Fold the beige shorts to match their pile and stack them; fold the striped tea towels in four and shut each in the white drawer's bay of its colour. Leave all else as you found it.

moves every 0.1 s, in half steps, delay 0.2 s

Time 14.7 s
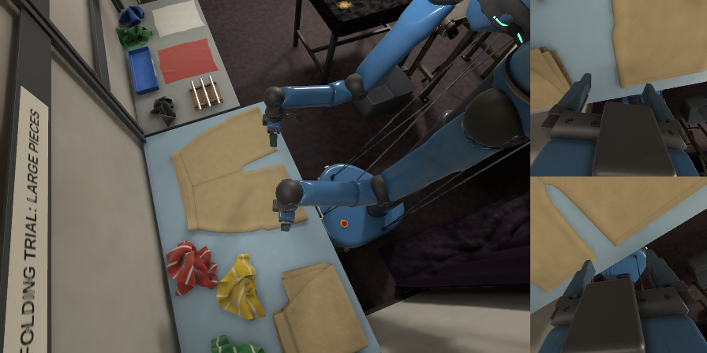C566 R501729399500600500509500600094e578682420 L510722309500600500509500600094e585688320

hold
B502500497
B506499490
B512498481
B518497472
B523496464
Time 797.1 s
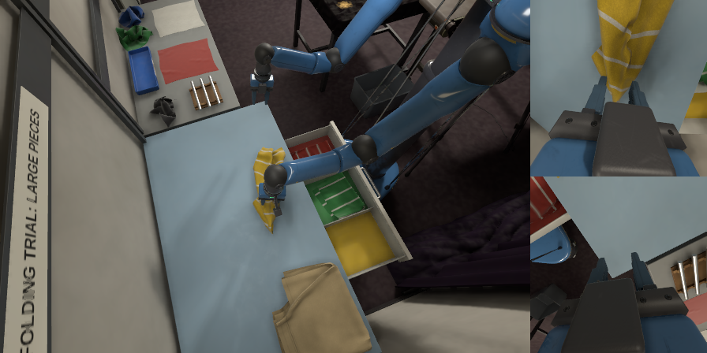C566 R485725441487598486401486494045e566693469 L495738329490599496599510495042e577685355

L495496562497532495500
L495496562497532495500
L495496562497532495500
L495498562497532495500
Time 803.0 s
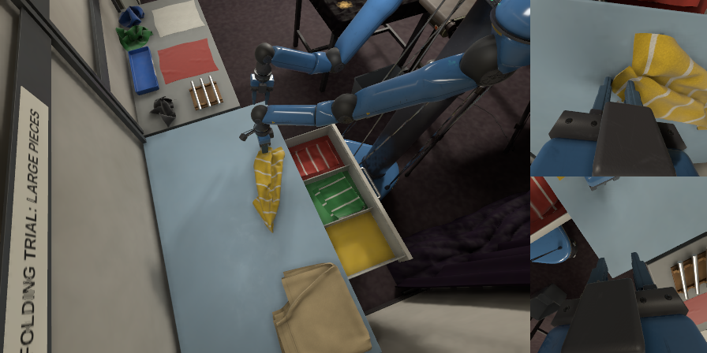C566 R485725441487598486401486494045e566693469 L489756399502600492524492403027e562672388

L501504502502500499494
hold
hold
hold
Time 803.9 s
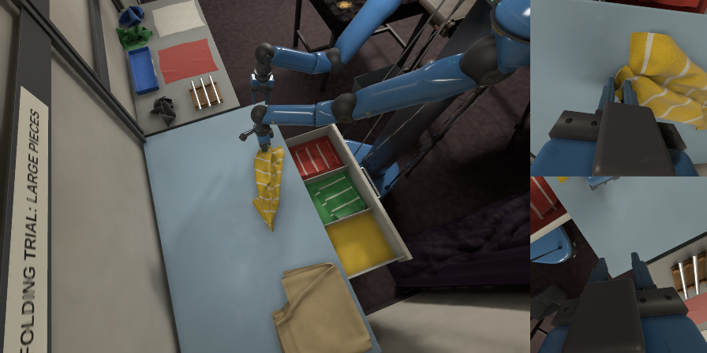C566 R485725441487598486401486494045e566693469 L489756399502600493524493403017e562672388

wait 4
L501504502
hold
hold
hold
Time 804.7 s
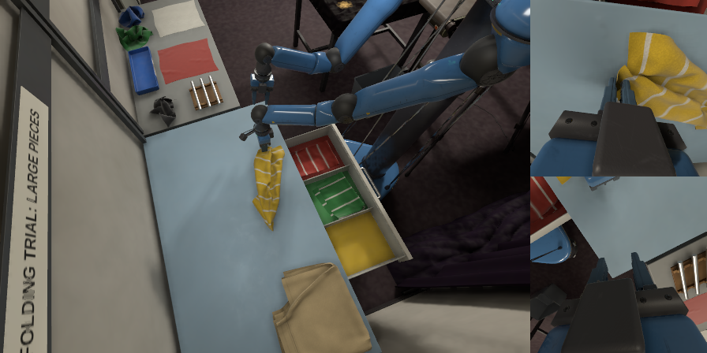C566 R485725441487598486401486494045e566693469 L489756399502600492524492403012e562672388

L502504499502500499494
L502504499502500499494
L503506501500500500494
hold
hold
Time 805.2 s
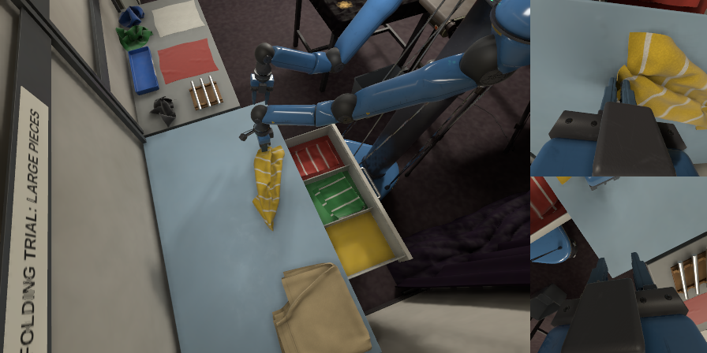C566 R485725441487598486401486494045e566693469 L489756399502600493524493403011e562672388

L500506500502500499500
hold
hold
hold
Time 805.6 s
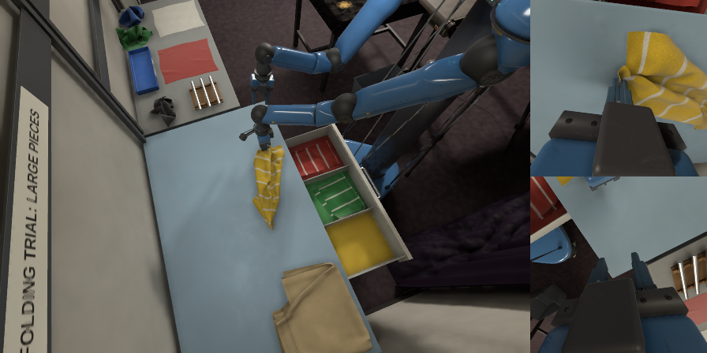C566 R485725441487598486401486494045e566693469 L489756399502600493524492403003e562672388

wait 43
L500500500500500500500
hold
hold
hold
L500500500
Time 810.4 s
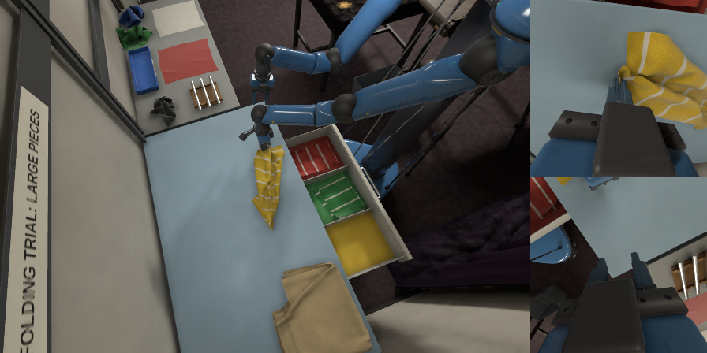C566 R485725441487598486401486494045e566694469 L489756399502600493524492403003e562672388

hold
L500500500
hold
L500500500500500500506
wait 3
L500500500500500500495
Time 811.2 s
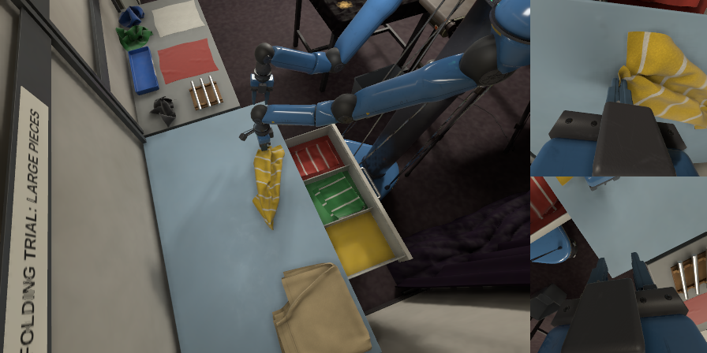C566 R485725441487598486401486494045e566693469 L489756399502600493524492403007e562672388

hold
hold
hold
hold
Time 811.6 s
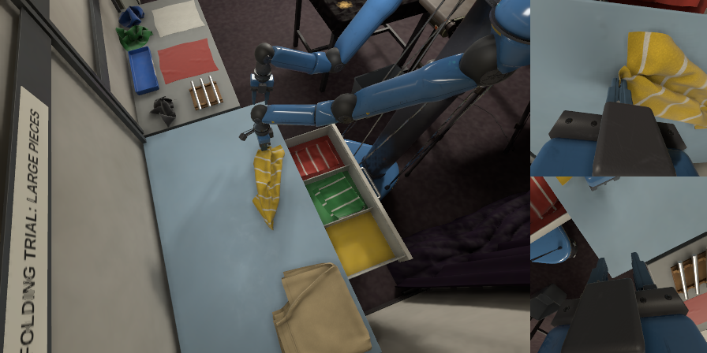C566 R485725441487598486401486494045e566693469 L489756399502600493524492403002e562672388

hold
L502502499
R500500500500504500500
R500500500501508497500 L501496497
R502500499501512497500 L501490497503498501500
R501500497499518498500 L500484496
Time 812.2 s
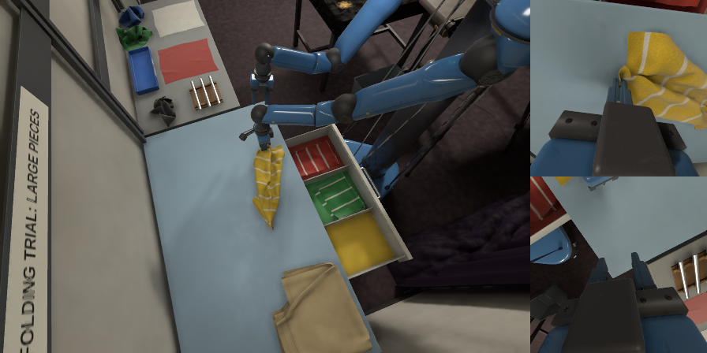C566 R485725442487598486401486496045e566693469 L489756399502600493524492403002e562672388

R503502496498520496500 L499480494501498502500
R503502496498524496500 L496476493499496503500
R503502494498526496500 L498476492499496503500
R503504494499528494500 L499476489502496504500
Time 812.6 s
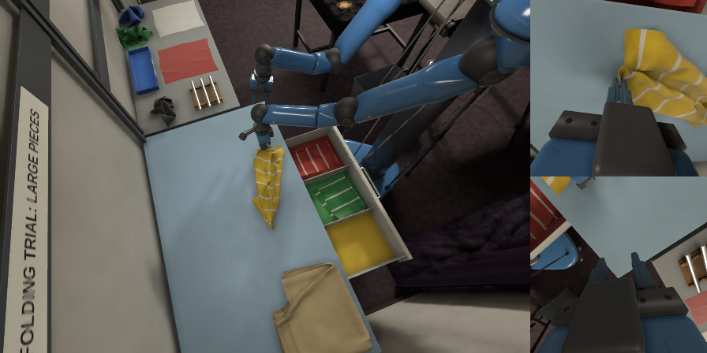C566 R485726441488598488401489513045e566693468 L488751397501600494526494404002e565676386

R503504494499530494500 L498476488502494504500
R504504491497530495500 L497480486501492502500
R506506490497530495503 L496482484501492502500
R508506489500532496500 L497484481502492504500
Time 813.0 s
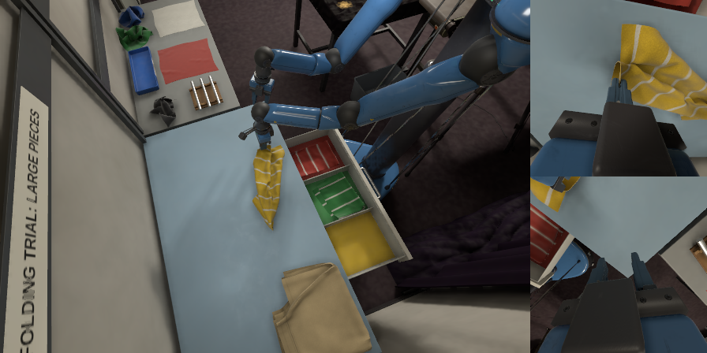C566 R486726439489599489405493532045e565693467 L488747395499600494530495405002e567678385

R509506488500532496500 L497484481502490504500
R510506485499530494500 L497486477501488502500
R509508484499530494500 L495486473501486502500
R509508479498532496500 L495486473504486503500
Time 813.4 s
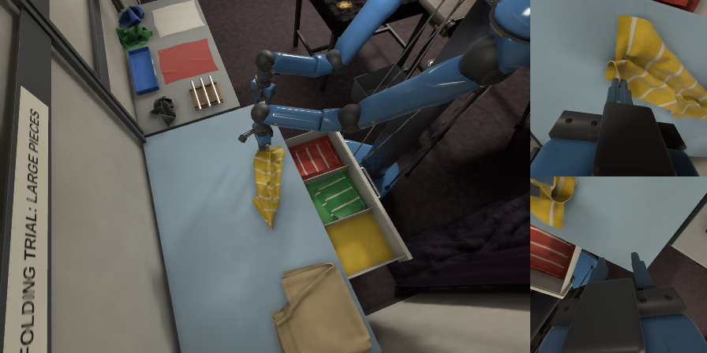C566 R488728437490599491416497554048e566693466 L487743391497600495537497407002e568679383

R511508478498532496500 L496488472504486503500
R511510478500532496500 L497488470501486502500
R511510478500532496500 L495488471501484502500
R513510477500530496500 L494490472502484504500
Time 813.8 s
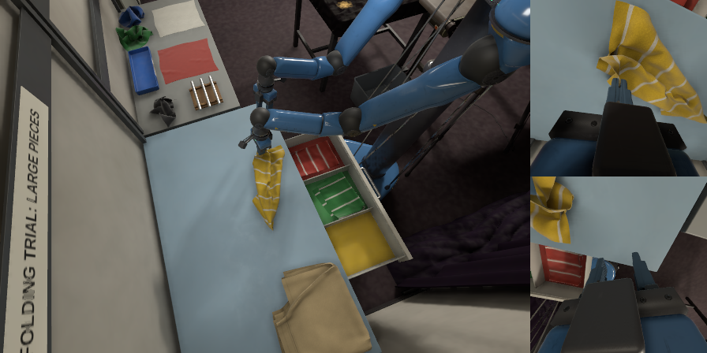C566 R490730433492599492431500573048e567693464 L486740385496600497547499412002e568680380

R513510477500530496500 L494490472502484504500
R513510475500532496500 L495492471503484501500
R513510475500532496500 L496494472503484501500
R514512476500530496500 L498496476501484502500
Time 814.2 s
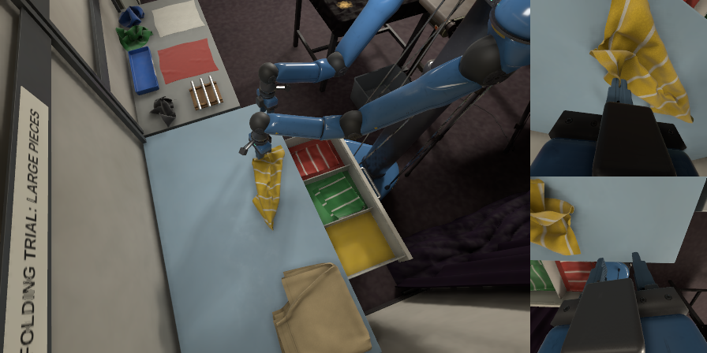C566 R492732427494600494451502587048e567693462 L485738378494600498557502418002e569681377

R514512476501530497500 L497496477501484502500
R513512475501532497500 L497496477501484502500
R515512474501532497503 L498496479501484502500
R513512475501532497500 L498498479501484502500
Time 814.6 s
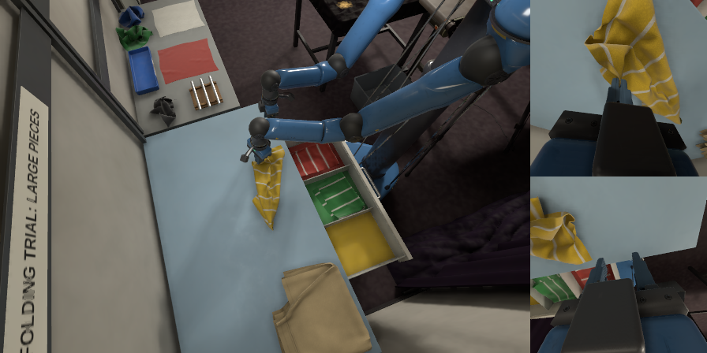C566 R496735422495600496474503596048e568693460 L484737373493600498567503426002e568680374

R514514472501530497500 L498498479500486500500
R514514472501530497500 L498496479500486500500
R514512472501528497500 L497496481501486502500
R514512472501526497500 L498498483501486502500
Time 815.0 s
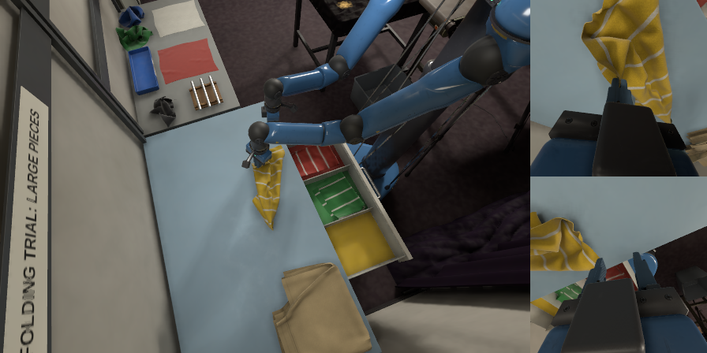C566 R499738416496600498498502600051e569693457 L484737368493600498575504434002e568680372

R514512472501526497500 L499498482500488500500
R513512475501524497500 L499498485500490500500
R513510477502522499500 L498498488501490502500
R512510480500520500500 L499500489501490502500
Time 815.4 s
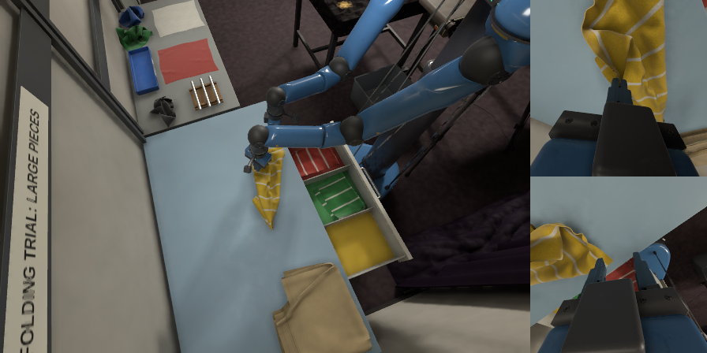C566 R502741410498600499519501598051e569692454 L483736364492600498581505442002e568680370

R509508484499516498500 L501500490500492500500
R509506486501512497500 L500498491500494500500
R505504488500510500500 L499498494500494500500
R502504492500508500500 L500500496
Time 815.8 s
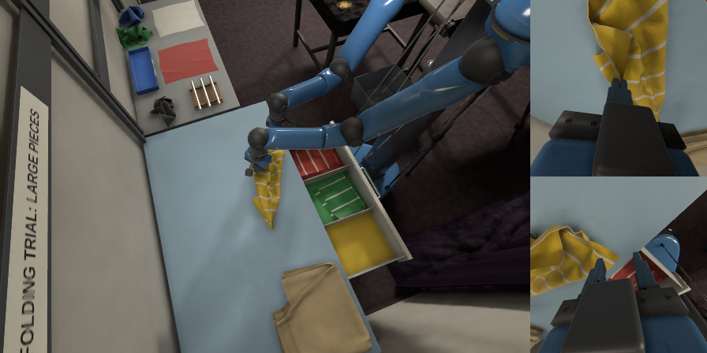C566 R504743405500600500533500595051e569691452 L483736362492600498585506447002e567679369

R503502496 L501500497500498500500
hold
R502500499
hold
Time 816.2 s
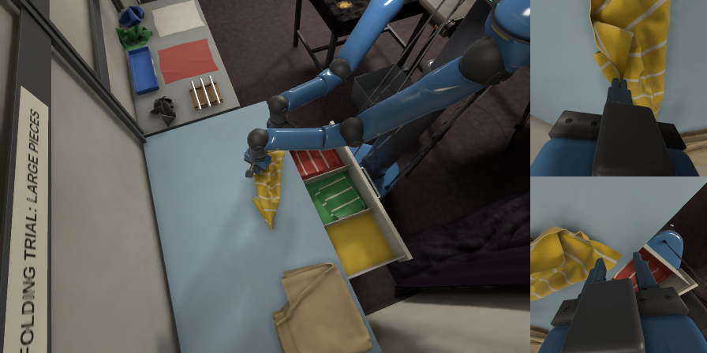C566 R505744404500600501537500593051e569691451 L483736361492600498586506450002e567679369

hold
R501506497
R503514494
R505520493500498500500
R504524491
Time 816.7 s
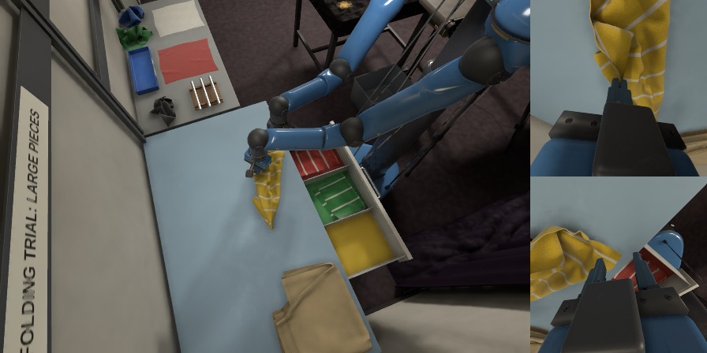C566 R505745403500600501537500593051e569691451 L483736361492600498586506450002e567679369

R504524491500498500500
R504524491498496501500
R505522493
R505520493500498500500
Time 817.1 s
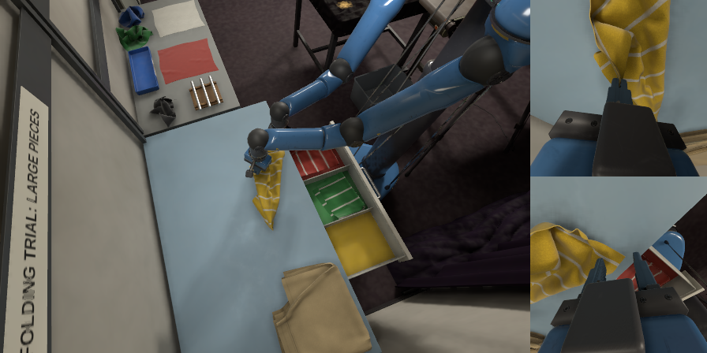C566 R506751401500600501535500594051e570691450 L483736361492600498586506450002e567679369

R503514494
R503510496
hold
hold
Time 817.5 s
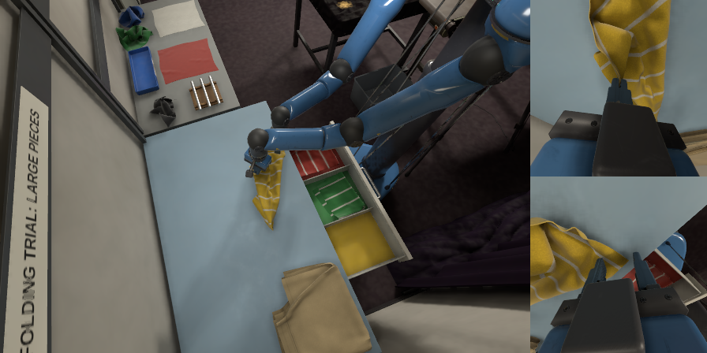C566 R507755400500600500534500594051e570690449 L483736361492600498586506450002e567679369

hold
R500500500
R500502500
R500504500
R500506500
R500506500
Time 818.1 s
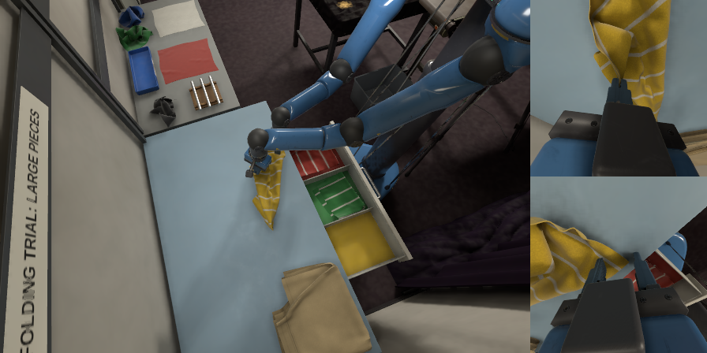C566 R507756400500600500534500594051e570690449 L483736361492600498586506450002e567679369

hold
R501506502500500500495
hold
hold
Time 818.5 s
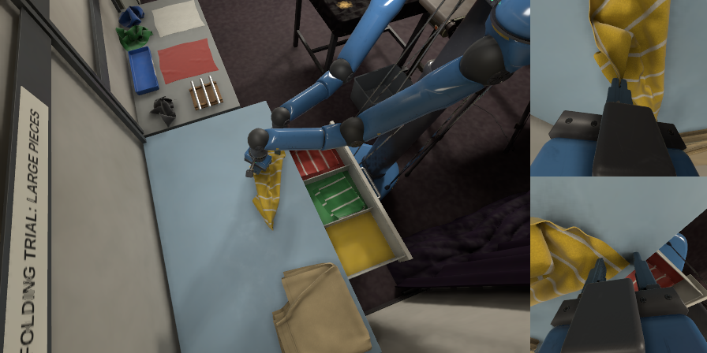C566 R507756400500600500534500594051e570690449 L483736361492600498586506450002e567679369

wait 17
R501504502
hold
hold
R502506504
R501506502502500499492
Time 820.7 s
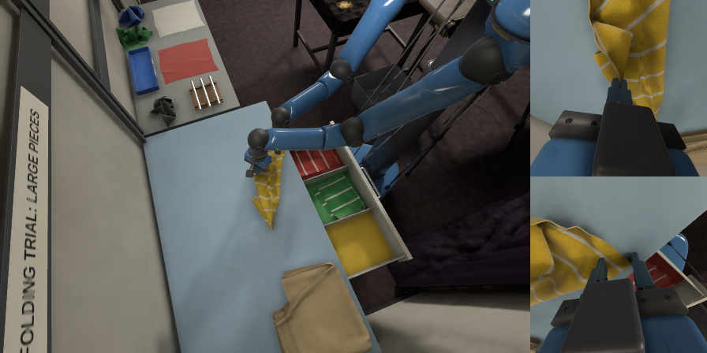C566 R507756400499600499534501594046e570690449 L483736361492600498586506450002e567679369

hold
hold
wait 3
R502504504502500499496
hold
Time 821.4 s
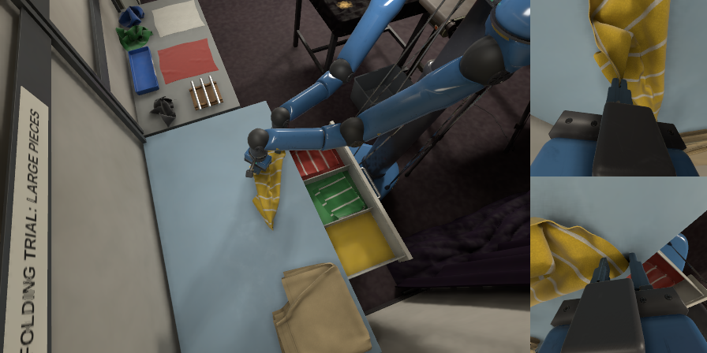C566 R507756399500600499534501594038e569690449 L483736361492600498586506450002e567679369

R502506504
hold
R502506504502500499494
hold
